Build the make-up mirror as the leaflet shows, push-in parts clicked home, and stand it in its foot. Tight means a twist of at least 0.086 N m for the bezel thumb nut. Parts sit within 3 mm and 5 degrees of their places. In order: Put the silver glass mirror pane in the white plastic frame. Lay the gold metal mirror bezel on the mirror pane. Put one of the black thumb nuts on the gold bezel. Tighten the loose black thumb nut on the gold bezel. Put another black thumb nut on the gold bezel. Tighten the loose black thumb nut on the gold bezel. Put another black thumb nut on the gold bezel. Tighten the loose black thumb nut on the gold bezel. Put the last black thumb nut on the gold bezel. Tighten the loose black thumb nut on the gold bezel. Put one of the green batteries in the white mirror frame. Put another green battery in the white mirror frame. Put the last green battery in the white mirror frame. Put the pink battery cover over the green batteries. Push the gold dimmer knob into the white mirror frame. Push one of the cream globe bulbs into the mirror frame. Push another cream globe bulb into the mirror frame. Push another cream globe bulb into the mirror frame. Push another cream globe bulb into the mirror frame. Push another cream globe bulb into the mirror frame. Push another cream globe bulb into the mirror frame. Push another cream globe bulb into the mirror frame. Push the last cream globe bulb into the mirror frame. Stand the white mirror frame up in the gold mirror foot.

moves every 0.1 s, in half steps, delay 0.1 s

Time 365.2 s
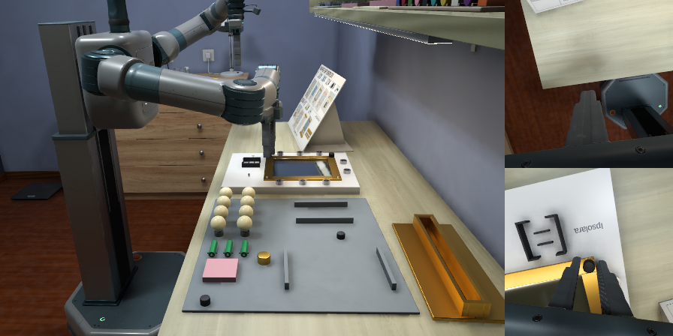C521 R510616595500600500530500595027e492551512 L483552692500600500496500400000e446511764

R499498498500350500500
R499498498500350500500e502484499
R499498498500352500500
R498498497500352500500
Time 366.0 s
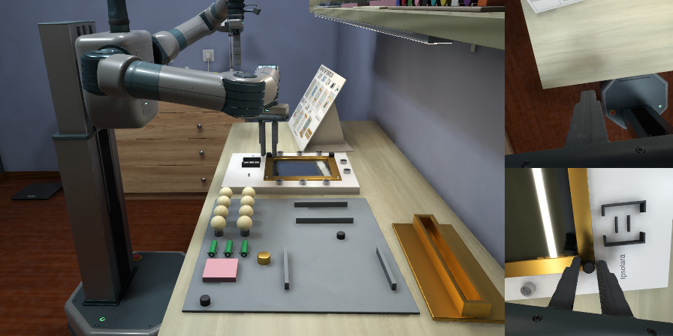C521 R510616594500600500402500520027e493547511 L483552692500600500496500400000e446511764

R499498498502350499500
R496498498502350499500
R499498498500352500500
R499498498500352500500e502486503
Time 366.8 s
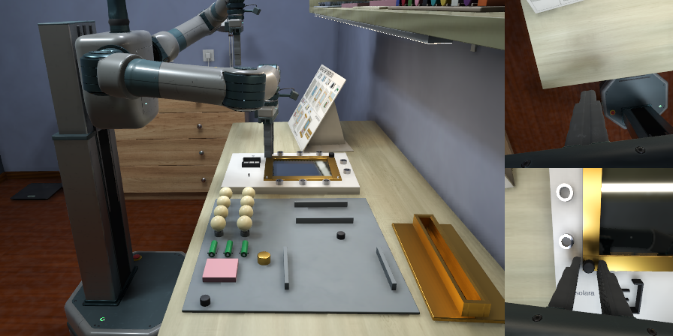C521 R510616594500600500491500400027e493543512 L483552692500600500496500400000e446511764

R499498498501350502500
R499498498501350502500e501490502
R499498498501358502500
R499498498502398499500
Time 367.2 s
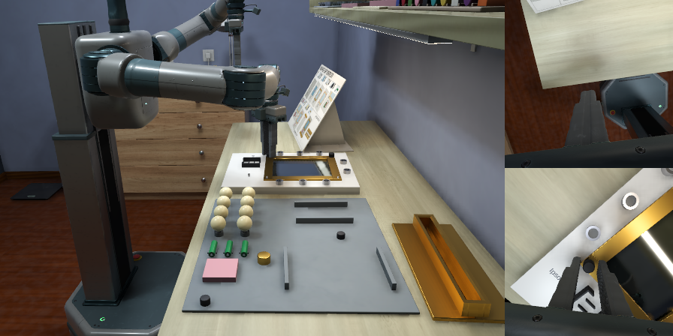C521 R510616595500600500569500427027e493542512 L483552692500600500496500400000e446511764

R496498498502444499484
hold
hold
hold
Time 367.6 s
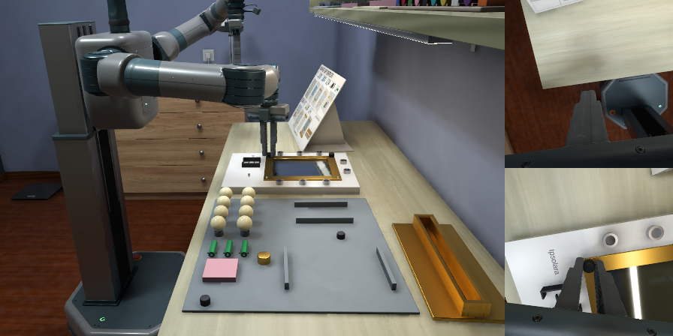C521 R510616595500600500593500464018e493541511 L483552692500600500496500400000e446511764

R499498498500508500500
R499498498500548500500
R499498498500592500500
R499498498500628500500e500506500
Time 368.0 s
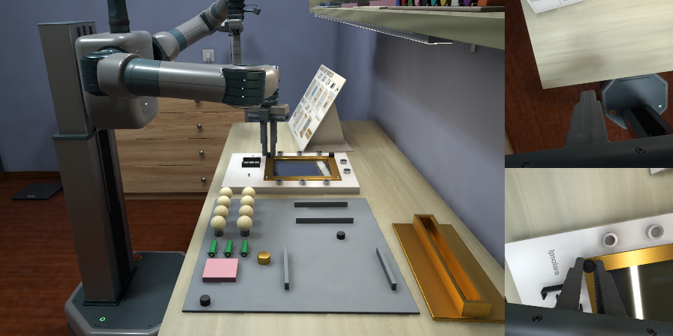C521 R510616595500600500591500459018e493541511 L483552692500600500496500400000e446511764

R499498498500644500500
R499498498500648500500
R499498498500650500500
R499498498500650500500e501508504
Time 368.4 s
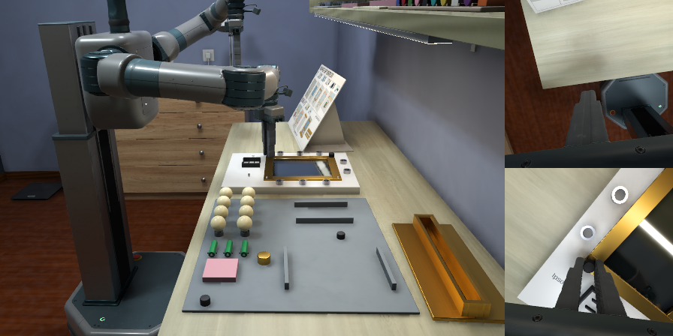C521 R510616595500600500538500407018e493542511 L483552692500600500496500400000e446511764

R499498498500650500500
R499498498500650500500
R499498498500650500500
R498498497500650500500e499510498
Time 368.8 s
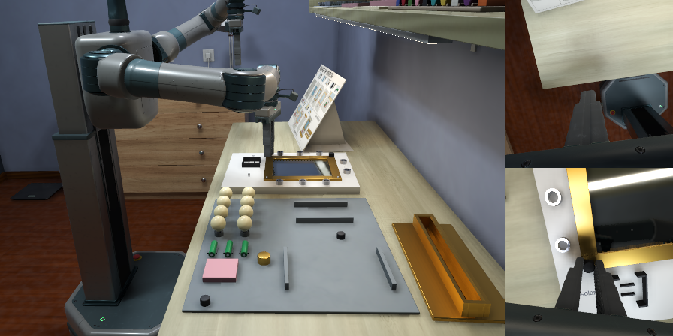C521 R510616595500600500456500410018e493544511 L483552692500600500496500400000e446511764

R498498497500650500500
R498498497500650500500
R498498497499650498500
R498498497500650500500e500510503
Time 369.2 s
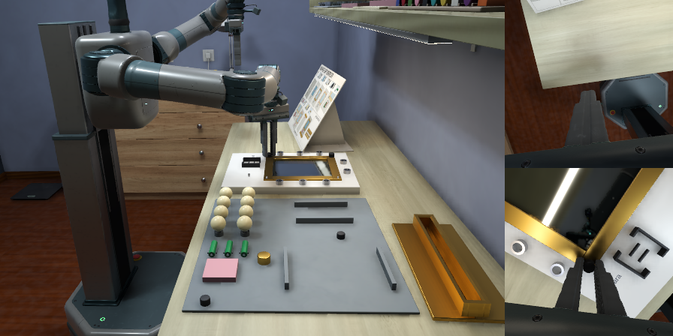C521 R510616595500600500403500474018e493546511 L483552693500600500496500400000e446511764

R498498497500650500500
R498498497500650500500
R498498497500650500500
R498498497498650501500
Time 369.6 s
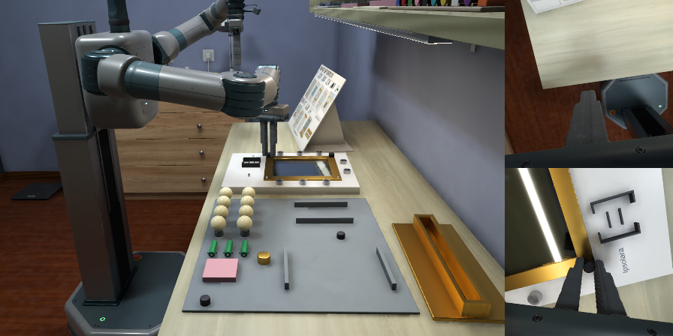C521 R510616595500600500417500555018e492547511 L483552692500600500496500400000e446511764

R498498497498650501500e501510504
R498498497498650501500
R498498497500650500500
R498498497499650498500
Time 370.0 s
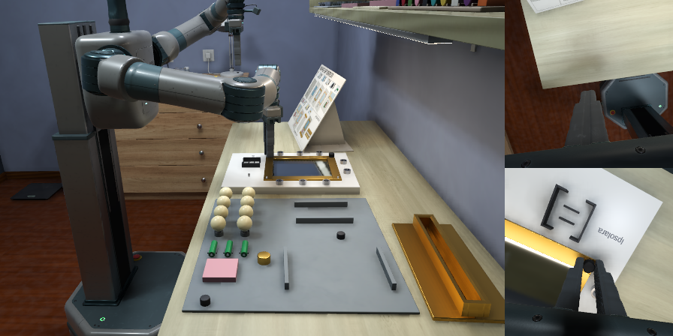C521 R510616595500600500486500599018e492550511 L483552692500600500496500400000e446511764

R498498497500650500500
R499498498500650500500e500512503
R499498498500650500500
R499498498500648500500
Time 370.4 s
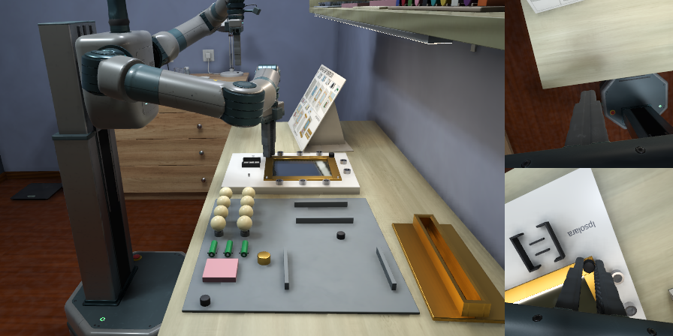C521 R510616595500600500565500576018e492553511 L483552692500600500496500400000e446511764

R499498498500616500500
R499498498500570500500
hold
R499498498498510501500
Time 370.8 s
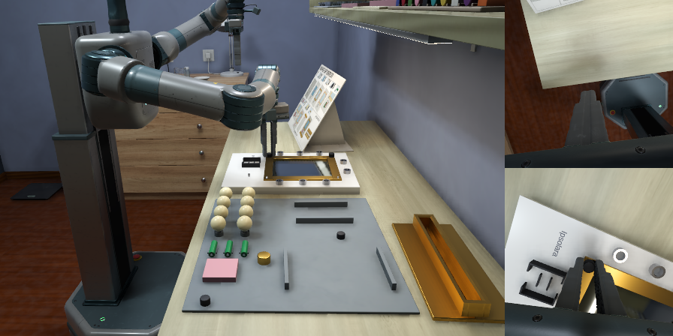C521 R510616595500600500599500517018e492555511 L483552692500600500496500400000e446511764

hold
hold
R499498498500500500500
R499498498500486500510
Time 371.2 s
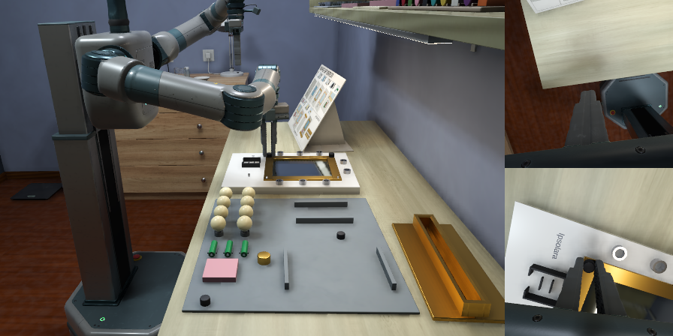C521 R510616595500600500599500512018e492555512 L483552692500600500496500400000e446511764

R499498498500444500509
R499498498500398500500
R496498498500366500500e503482500
R496498498500354500500
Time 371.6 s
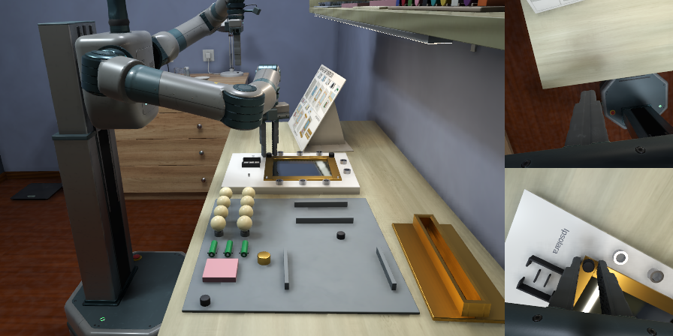C521 R511616594500600500593500536027e492554512 L483552692500600500496500400000e446511764

R496496498500352500500
R497498500501350502500
R499498498501350502500e502484499
R499498498501350502500
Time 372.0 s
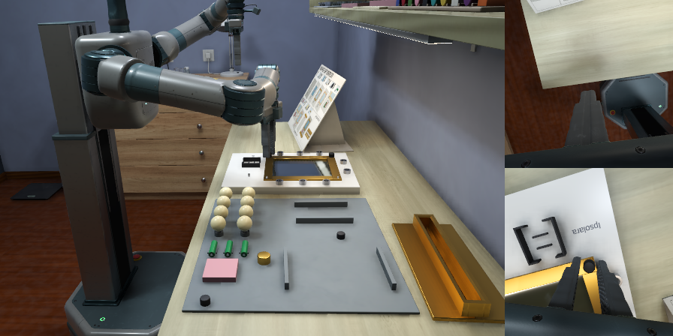C521 R510616595500600500536500593027e492551512 L483552692500600500496500400000e446511764

R499498498500350500500
R499498498500350500500
R499498498500350500500
R498498497500350500500e502484499
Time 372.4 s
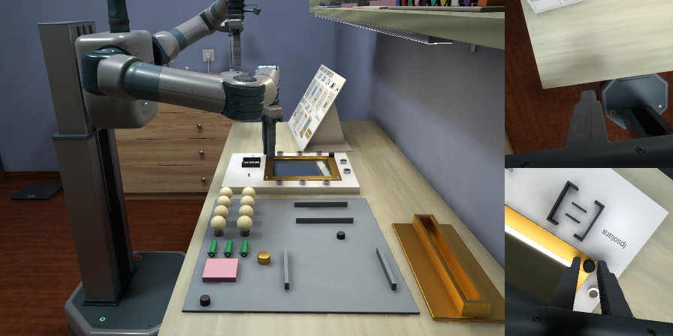C521 R510616595500600500454500589027e493549511 L483552692500600500496500400000e446511764

R498498497500350500500
R499498498500350500500
R497498500500350500500
R497498500501350502500
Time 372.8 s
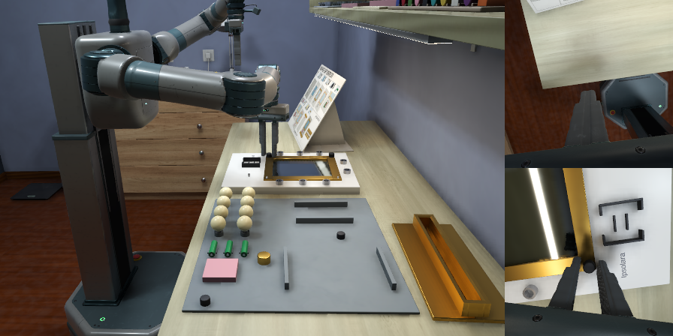C521 R510616594500600500403500524027e493546511 L483552692500600500496500400000e446511764

R496500498501350502500e500488497
R499498498501350502500
R499498498502350499500
R499498498502350499500
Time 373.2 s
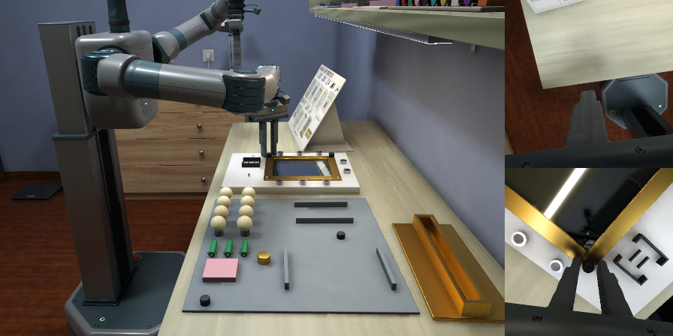C521 R510616594499600500418499443027e493545511 L483552692500600500496500400000e446511764

R499498498502350499500
R499498498500350500500e502488503
R499498498500350500500
R499498498500350500500
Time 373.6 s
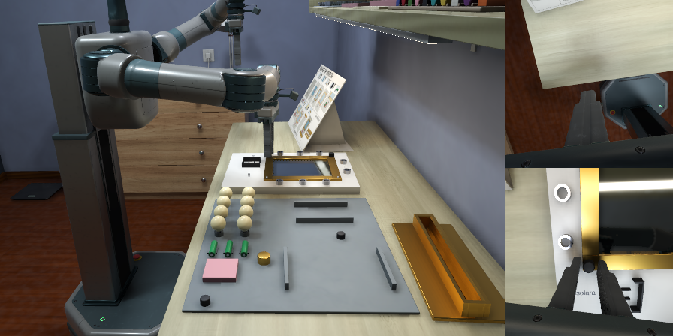C521 R510616594500600500488500401027e493543511 L483552692500600500496500400000e446511764

R497498500500350500500
R497498500501350502500e501490502
R497498500501356502500
R499498498501392502500
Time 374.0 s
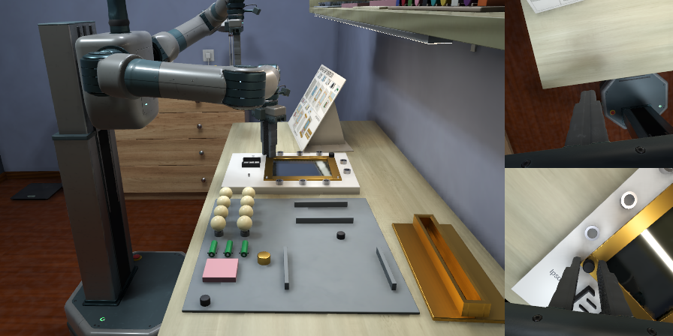C521 R510616595500600499567500426027e493542512 L483552692500600500496500400000e446512764

R498498497502438499484
hold
hold
hold
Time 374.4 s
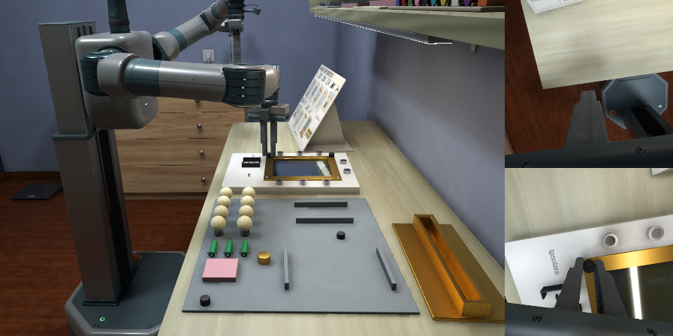C521 R510616595500600500593500464018e493541511 L483552692500600500496500400000e446511764

R498498497500506500500
R498498497500544500504
R498498497500588500500
R498498497500626500500
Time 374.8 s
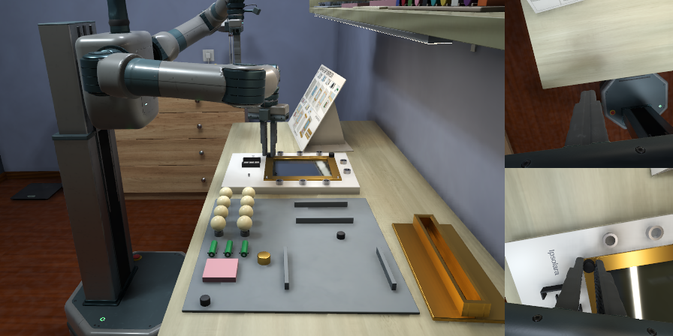C521 R510616595500600500592500460018e493541511 L483552692500600500496500400000e446511764

R498498497500642500500e501506504
R498498497500648500500
R498498497500650500500
R498498497500650500500
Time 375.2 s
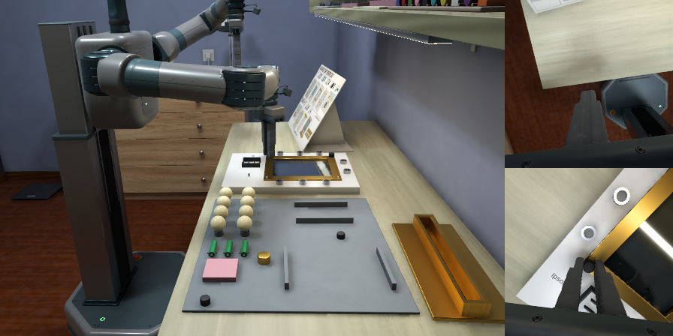C521 R510616595500600500540500408018e493542511 L483552692500600500496500400000e446511764

R498498497500650500500e501508504
R498498497500650500500
R499498498500650500500
R499498498500650500500
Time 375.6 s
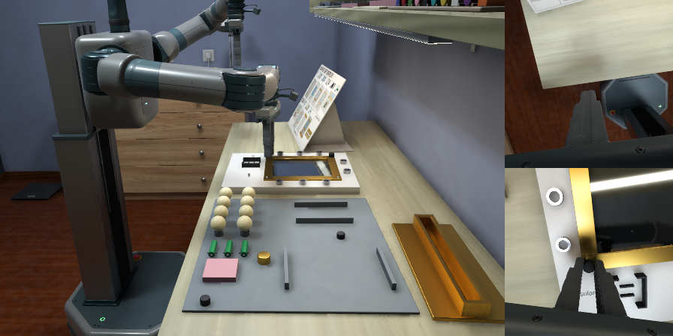C521 R510616595500600500458500409018e493544511 L483552692500600500496500400000e446511764

R499498498500650500500e501512504
R499498498500638500500
R499498498500610500500
R499498498500580500500
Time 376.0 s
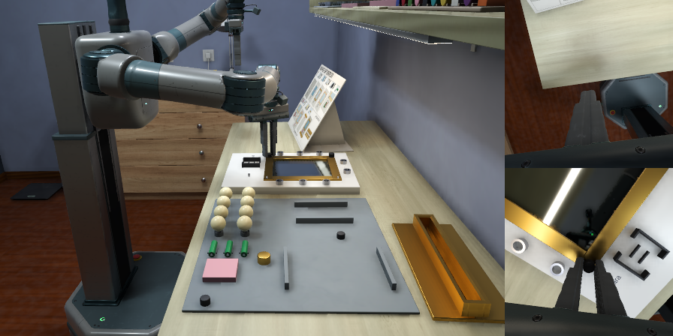C521 R510616595500600500404500471018e493545511 L483552692500600500496500400000e446511764

R499498498500560500500
R499498498500552500500
R499498498500550500500e500502500
R499498498500556500500
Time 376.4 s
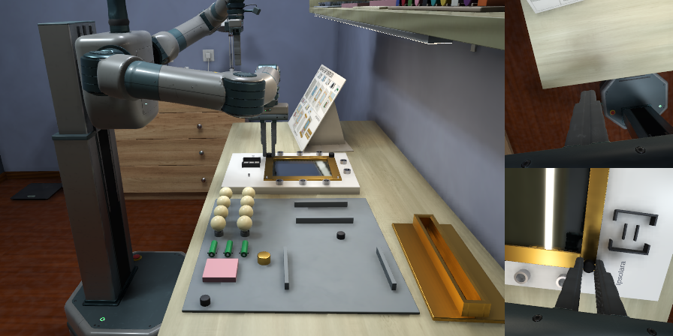C521 R510616595500600500401500512018e493547511 L483552692500600500496500400000e446511764

R499498498500582500500
R499498498500612500500
R499498498500634500500e499508498
R499498498500642500500
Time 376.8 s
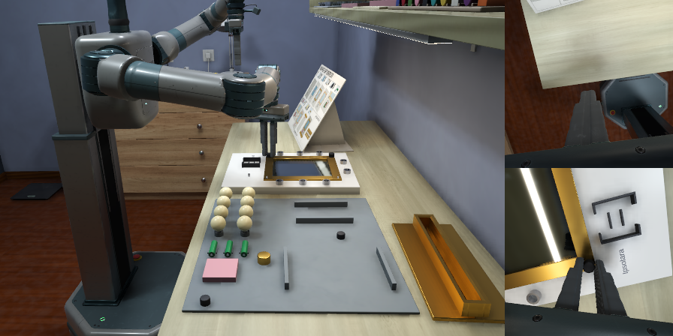C521 R510616595500600500414500552018e493548511 L483552692500600500496500400000e446511764

R499498498499622498500
R499498498499594498500
R499498498499568498500
R499498498500556500500
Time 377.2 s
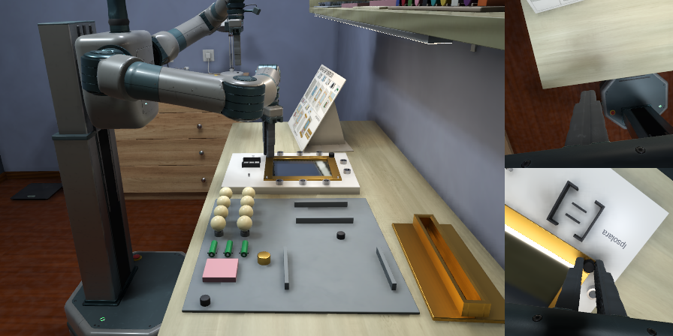C521 R510616595500600500469500595018e492549511 L483552692500600500496500400000e446511764

R499498498500550500500
R499498498500550500500
R499498498500566500500
R499498498500596500500e499508498
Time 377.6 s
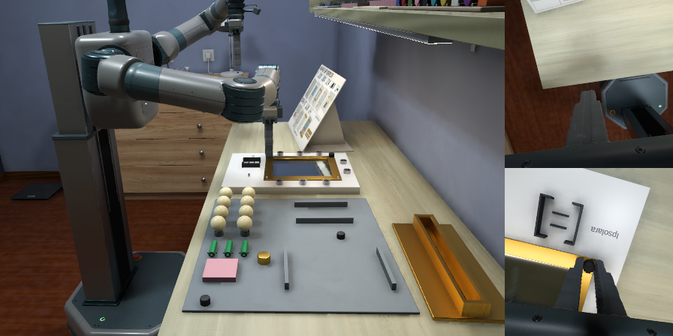C521 R510616595499600500499500600018e492550511 L483552692500600500496500400000e446511764

R499498498499624498500
R499498498499642498500
R499498498499636498500
R499498498500610500500e500508503
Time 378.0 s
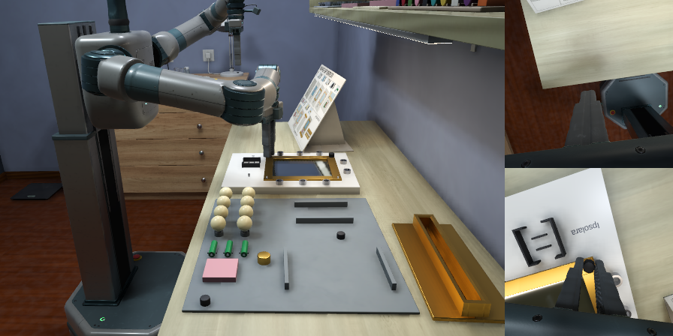C521 R510616595500600500557500582018e492552512 L483552692500600500496500400000e446511764

R499498498500580500500
R499498498500560500500
R499498498500552500500
R499498498500550500500
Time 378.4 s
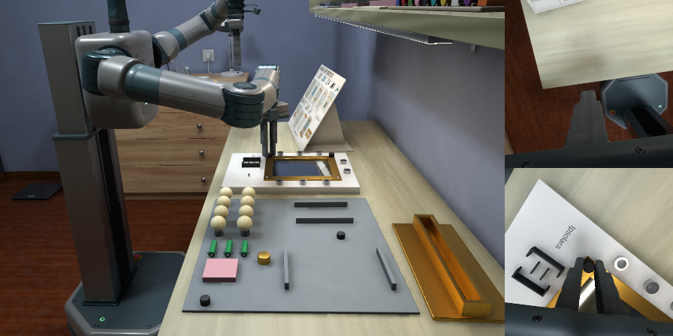C521 R510616595500600500591500541018e492553512 L483552692500600500496500400000e446511764

R499498498500546500500
R499498498500534500500
hold
hold
